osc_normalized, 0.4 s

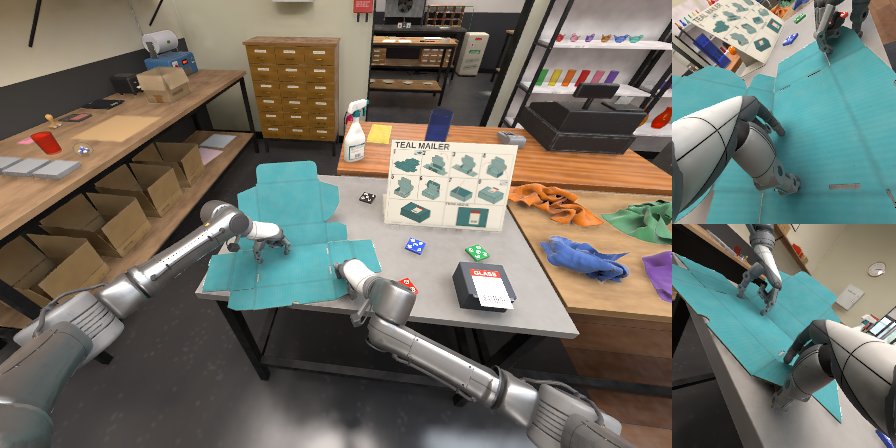R 585 6 12, 32 22 -92, 76 52 39, 17, tips 16 28 122, 18 74 123, 7 47 80, -11 43 71. L 679 229 18, 1 -1 -100, -52 86 -2, 47, tips 11 -4 133, 16 -88 135, 7 -47 71, -11 -45 63. Base. Head 3 42. Camera 132 3 664, 74 4 -67, 5 -100 0

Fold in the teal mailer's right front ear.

[-0.055, 0.225, 0.006, -0.008, -0.003, -0.177, 0.68, 0.000, 0.000, 0.000, 0.000, 0.000, 0.000, 0.000, 0.000, 0.000, 0.000, 0.000, 0.000, 0.000, 0.000, 0.000, 0.000, 0.000, 0.000, 0.09, 0.000, 0.007, -0.001, 0.000, -0.007, 0.000, 0.000, 0.005, 0.019, 0.000, 0.009, 0.025, 0.000, 0.000, 0.000, 0.000, 0.000]
